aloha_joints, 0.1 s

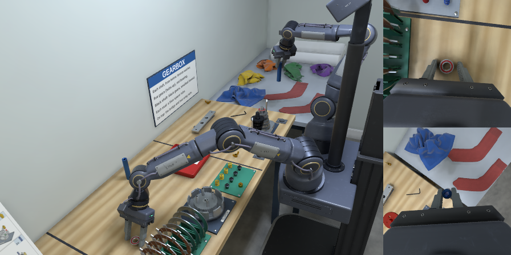R joints 6 -16 1 104 -37 73 -134, 339 -402 260, 27 -31 -91, -76 -65 0, 21. L joints 35 48 -14 48 -26 57 -122, 485 704 16, -1 41 -91, 100 1 0, 51. Torso joints 456. Base. Camera -96 1165 860, 47 -71 -52, -86 -51 -9
[0.607, 0.836, -0.248, 0.834, -0.447, 0.989, -2.129, 0.46, 0.100, -0.278, 0.009, 1.818, -0.644, 1.269, -2.332, 0.19, 0.456, 0.000, 0.000, 0.000]

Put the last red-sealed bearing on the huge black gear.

[0.611, 0.837, -0.244, 0.830, -0.443, 0.993, -2.134, 0.10, 0.100, -0.278, 0.009, 1.818, -0.644, 1.269, -2.332, 0.00, 0.456, 0.000, 0.000, 0.000]
